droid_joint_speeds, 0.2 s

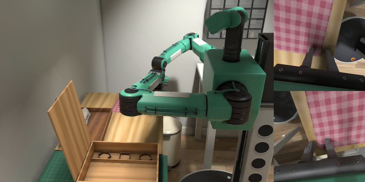R joints 93 78 -102 137 84 -83 -27, 379 -335 800, 0 0 -100, 100 -7 0, 30. L joints 89 -1 -96 106 87 -84 13, 391 -135 799, 1 0 -100, -100 6 -1, 30. Torso joints 495. Base. Camera 340 1185 1575, 10 -89 -44, -99 -10 -2

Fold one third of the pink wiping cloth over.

[-0.02, 0.00, -0.01, 0.01, -0.02, 0.01, 0.01, 0.73, -0.01, -0.01, -0.01, -0.01, -0.01, 0.01, 0.00, 0.72, 0.000, 0.000, 0.000, 0.00]
